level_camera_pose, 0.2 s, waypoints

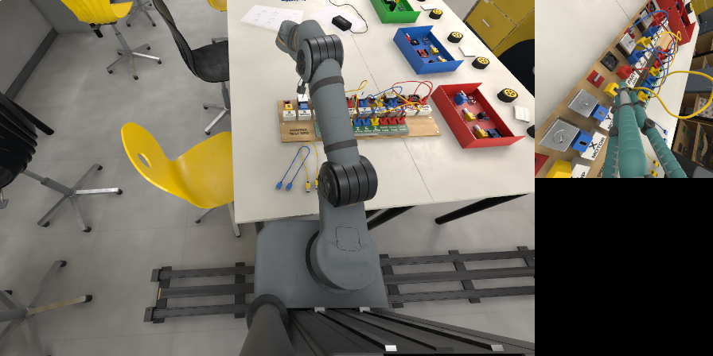R 268 605 681, 67 74 -2, 74 -67 4, 18. Base. Head 0 63. Camera 700, 0 89 45, 100 0 0
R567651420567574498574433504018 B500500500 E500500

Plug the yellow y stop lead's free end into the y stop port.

R567654420570571500571430504000
